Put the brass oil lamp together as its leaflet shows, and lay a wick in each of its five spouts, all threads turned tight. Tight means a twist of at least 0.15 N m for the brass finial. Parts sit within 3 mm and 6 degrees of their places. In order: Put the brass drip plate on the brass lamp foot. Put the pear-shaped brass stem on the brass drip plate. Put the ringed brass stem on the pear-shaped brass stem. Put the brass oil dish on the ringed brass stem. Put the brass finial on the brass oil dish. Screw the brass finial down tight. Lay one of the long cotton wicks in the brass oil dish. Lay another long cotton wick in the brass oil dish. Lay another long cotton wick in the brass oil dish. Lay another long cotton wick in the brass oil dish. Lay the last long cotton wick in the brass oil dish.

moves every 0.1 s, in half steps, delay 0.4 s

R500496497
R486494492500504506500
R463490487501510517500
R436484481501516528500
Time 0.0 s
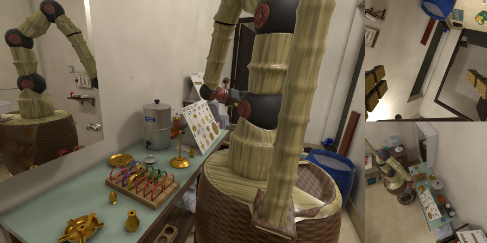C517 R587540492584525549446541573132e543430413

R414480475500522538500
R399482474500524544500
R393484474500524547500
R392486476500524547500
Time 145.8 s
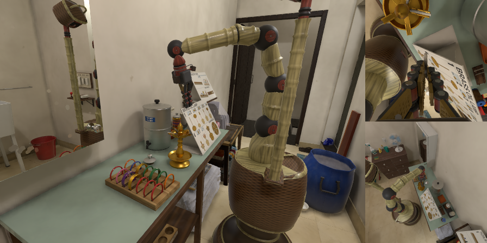C517 R509549488521595521431499572004e597462481

R484556476
R485540481
R488524486
R496508493
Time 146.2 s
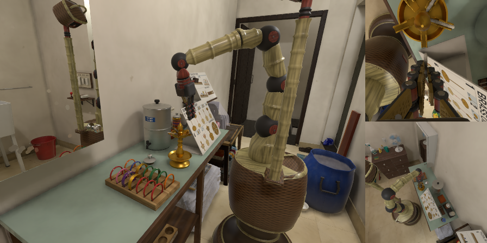C517 R509563482522595522428500570004e594463480

hold
hold
hold
hold
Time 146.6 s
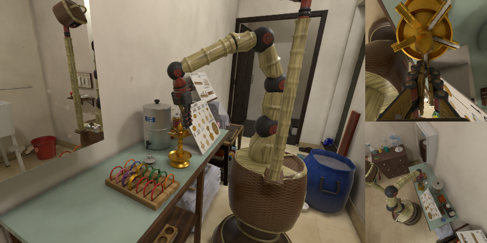C517 R506568479521595521428500570004e589465479

R503498503
R504498504
hold
hold
hold
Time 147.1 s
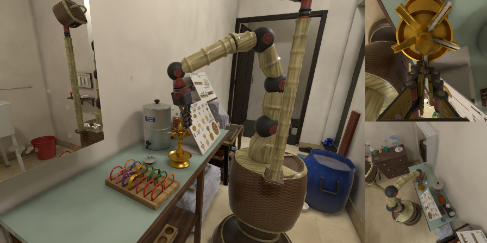C517 R506569480521595521428500570004e589465479

R501502499
R498506496
R498508496
R498508496500502503500
R500508497
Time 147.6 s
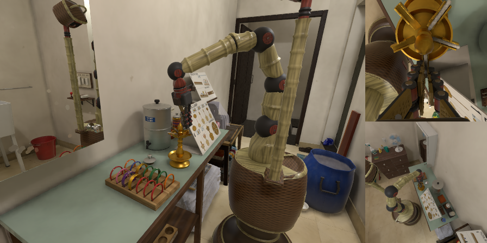C517 R506569480521595521428500570004e589465479

R501506499499500501510
R501504501500500500508
hold
hold
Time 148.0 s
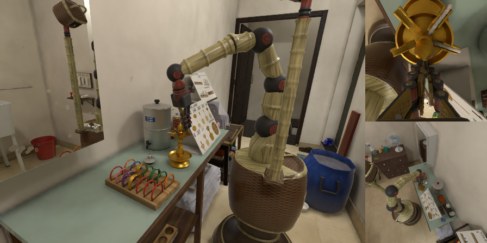C517 R505571479520596521429500570004e588465479

hold
hold
hold
hold
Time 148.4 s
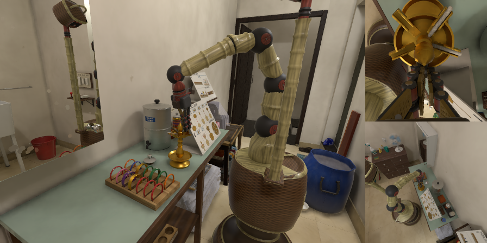C517 R505572479521596521429500570006e587465479

R510472507
R515446514
R513418524499504501500
R508408532499508501500
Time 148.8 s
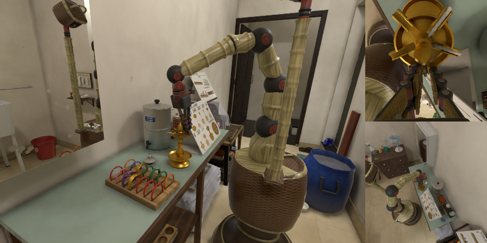C517 R505572479520596521429500570014e588465479

R487404543500516500500
R469414556501524499508
R461430573501528499500
R467446590500528500500
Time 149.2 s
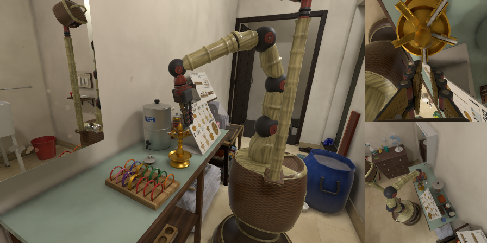C517 R507560482520596520430500571014e594463480

R482464604500528500500
R493478609501528501500
R500492613503530500500
R503496613503530500500
